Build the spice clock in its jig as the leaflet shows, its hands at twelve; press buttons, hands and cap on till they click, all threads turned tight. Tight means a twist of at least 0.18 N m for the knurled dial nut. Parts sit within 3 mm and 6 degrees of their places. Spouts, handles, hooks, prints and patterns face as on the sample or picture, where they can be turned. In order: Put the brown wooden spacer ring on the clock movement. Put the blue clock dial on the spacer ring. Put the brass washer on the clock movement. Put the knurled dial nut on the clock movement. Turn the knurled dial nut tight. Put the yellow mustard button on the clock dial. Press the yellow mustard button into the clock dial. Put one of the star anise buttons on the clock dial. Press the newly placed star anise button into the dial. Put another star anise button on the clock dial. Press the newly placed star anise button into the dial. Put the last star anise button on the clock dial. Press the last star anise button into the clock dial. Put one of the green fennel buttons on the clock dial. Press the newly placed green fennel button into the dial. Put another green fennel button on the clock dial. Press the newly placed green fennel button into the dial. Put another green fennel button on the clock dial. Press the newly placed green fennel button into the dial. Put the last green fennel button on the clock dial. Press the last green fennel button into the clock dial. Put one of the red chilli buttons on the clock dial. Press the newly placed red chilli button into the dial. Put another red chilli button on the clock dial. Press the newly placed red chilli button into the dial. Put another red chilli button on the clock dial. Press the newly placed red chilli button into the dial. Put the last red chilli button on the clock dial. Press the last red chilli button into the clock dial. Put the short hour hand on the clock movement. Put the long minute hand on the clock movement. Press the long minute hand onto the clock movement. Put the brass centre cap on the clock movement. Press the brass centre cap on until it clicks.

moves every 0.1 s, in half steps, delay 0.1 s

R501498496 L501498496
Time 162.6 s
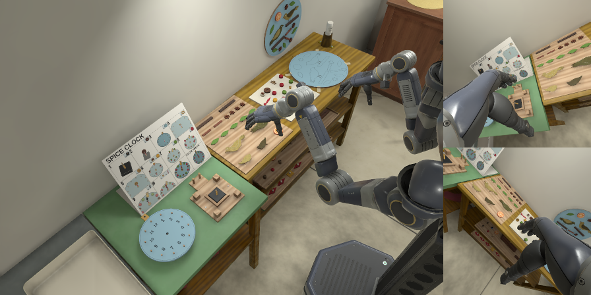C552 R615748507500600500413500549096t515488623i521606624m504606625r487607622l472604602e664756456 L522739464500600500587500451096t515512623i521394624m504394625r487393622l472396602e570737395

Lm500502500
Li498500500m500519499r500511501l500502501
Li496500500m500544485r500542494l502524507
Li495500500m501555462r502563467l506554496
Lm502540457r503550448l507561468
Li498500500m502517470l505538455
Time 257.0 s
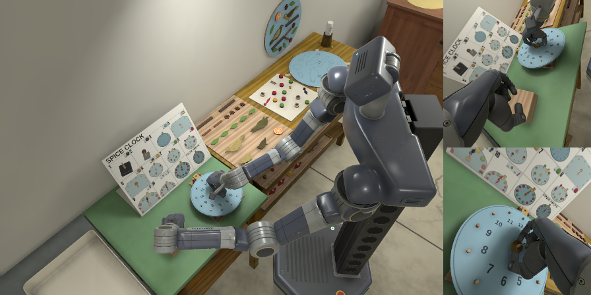C552 R471814444500600501440500580012t518528606i517565608m507545563r490542556l478542551e548783473 L442785384500600500505500400009t517470606i518436608m507456574r490460566l479461560e512756364

R503498500499610501500t500502499i501497499
R503498500499610501500t500501500i500499500
R504498501500586500500t500499500i500501500r500499500
R504498501500544500500t500497500i499503500
R503498503500492500500t500496501i500504500
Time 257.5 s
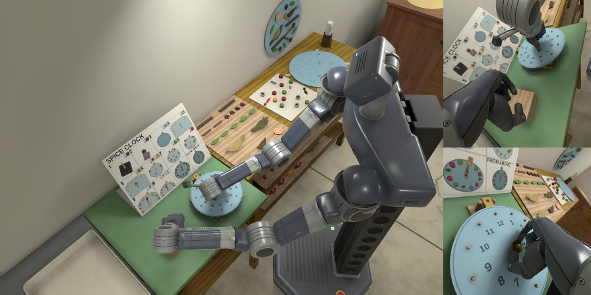C552 R471814443500600501526499597014t518527607i517566609m507545562r490542556l478542551e533766455 L442786384500600500505500400009t517470606i518436608m507456574r490460566l479461560e512756364

R503500506500436500500t500496500e527546541
R502500507500402500500t500498499i500502499m500499503r500499502l500499502
R502500504499392499500t499500499m500499506r500499506l500499503
R502500504500392500500r500499505l501498506
R500500503500392500500m500500506l500500504
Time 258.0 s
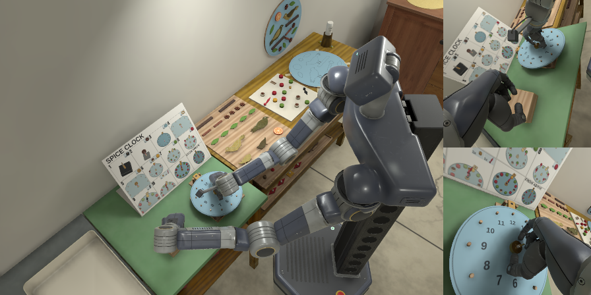C552 R471814444500600500456500590019t517523606i517570608m507544567r490541560l478541553e541777466 L442785384500600500505500400009t517470606i518436608m507456574r490460566l479461560e512756364

R500500503500392500500m500500506r500500502l500500502
R501498501500392500500r500500502l500500502
R500498500500392500500r500500502
R499498501500394500500r500500502e533512541
R499500501500396500500m500500501r500500502l501500501
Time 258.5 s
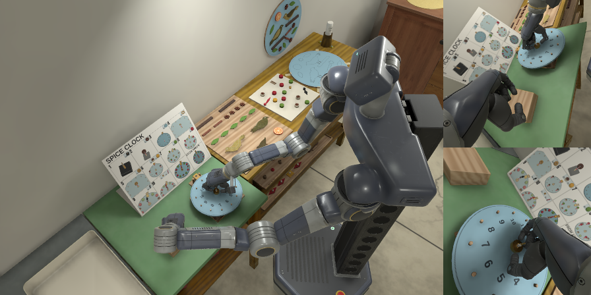C552 R471814444501600501400501508018t517524606i517570608m507544573r490540563l478540558e558788482 L442785384500600500505500400009t517470606i518436608m507456574r490460566l479461560e512756363

R497500500499398501500r500500502
R497500500499396499500r500500502l500500501
R497498500499394499500
R500498500499392499500l500499501
R501498499499392499500
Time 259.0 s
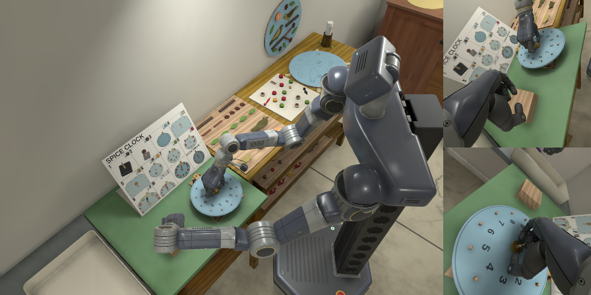C552 R470814443500600501438501421018t517524606i517570608m507544574r490540566l478540559e555785491 L442785384500600500505500400009t517470606i518436608m507456574r490460566l479461560e512756363

R501498499499390499500t501505500i501495500
R503498497499390499500
R503496497499406499500i500495500
R503494497500446500500t500499500i500499500
Rt500506497i501493496m500500498r500500498l500500498
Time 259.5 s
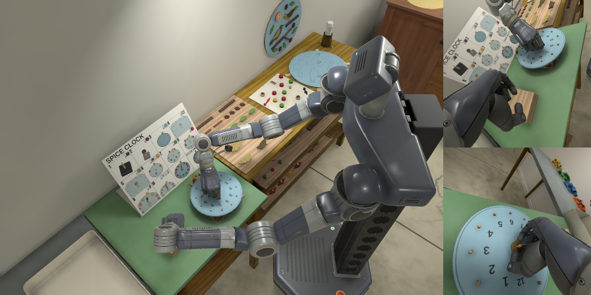C552 R470814443500600500527500404013t518527607i517566608m507544574r490540566l479539560e532769493 L442786384500600500505500400009t517470606i518436608m507456574r490460566l479461560e512756364

Rt500514493i502486492m500500497r500500497l501500497
Rt501517492i503485492m500500497r500500497
Rt501515494i503487494m500500497r500500497l501501497
R501498501500514500500m500500497r500500497
R502500504500554500500t500513495i501487495m500500497r500500497l500500498
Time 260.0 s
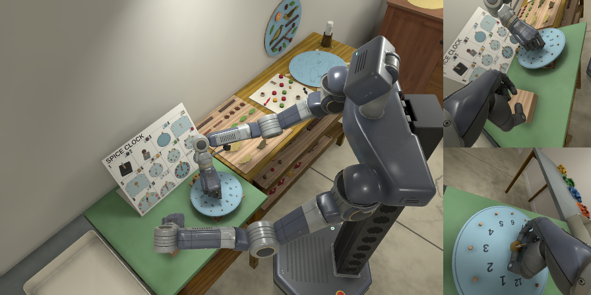C552 R470814443500600501528501404012t518528607i519565607m507544570r490540562l479540556e530767492 L442785384500600500505500400009t517470606i518436608m507456574r490460566l479461560e512756364

R502500504500592500500t501511495i500489495m500500497r500500497l500500498
R503500506500608500500t501510496i501490496m500500497l500501498
R502500504500610500500t501509496i502491496m500500497r500501497l500501498
R502500504500608500500t501507497i501492497m500500497l500501498
R504500504500608503500t501506497i501493497m500500497
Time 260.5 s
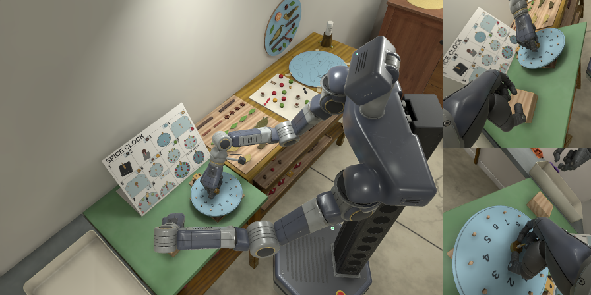C552 R470814443501600500444501417012t517528607i518565608m507544565r490541558l479541552e549782493 L442785384500600500505500400009t517470606i518436608m507456574r490460566l479461560e512756363

R504500504501606501500i501494498m500501498r499501499l500501499
R504500504500604500500i501494498
R506500503500604500500t500505498r500501499e500504473
R506500503501604501500r500501499
R504500501501606501500t500504498r500502499
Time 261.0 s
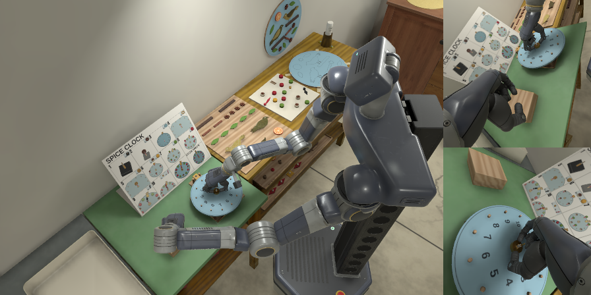C552 R471814444500600500400500502012t518528607i518565608m507545563r490542556l478542551e560788485 L442786384500600500505500400009t517470606i518436608m507456574r490460566l479461560e512756363

R504500501500608500500
R504500501500610500500
R504498501500610500500i500494498
R504498501500610500500
R506498500500608500500t500503499i500496499
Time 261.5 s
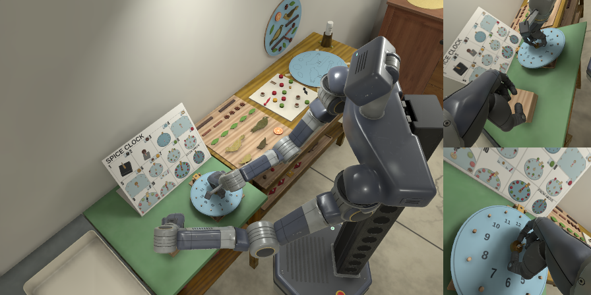C552 R471814444500600500450500587012t518528607i517565608m507545563r490543556l478542551e546781471 L442785384500600500505500400009t517470606i518436608m507456574r490460566l479461560e512756364

R506498500500608500500t500501499i500499499
R504498498500600500500t500499500i500501500
R504498501500562500500t500498500i500502500
R504500504500514500500t500496501i500503500
R502500507499458501500i500503500e518532530
